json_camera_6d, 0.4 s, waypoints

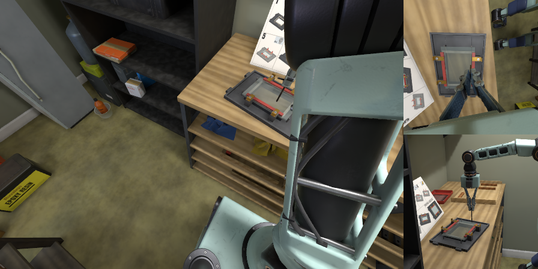R 275 -172 520, -1 54 84, -45 75 -48, 4. Base. Head 30 58. Camera 1393, 0 -53 -85
{"arm": {"position": [0.275, -0.172, 0.520], "rotation": [0.893, 0.383, -0.234, -0.449, 0.752, -0.482], "gripper": 0.004}, "base": [0.000, 0.000, 0.000], "head": [0.530, 1.014]}

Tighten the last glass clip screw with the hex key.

{"arm": {"position": [0.281, -0.205, 0.541], "rotation": [0.912, -0.343, 0.225, 0.410, 0.774, -0.482], "gripper": 0.000}, "base": [0.000, 0.000, 0.000], "head": [0.530, 1.014]}
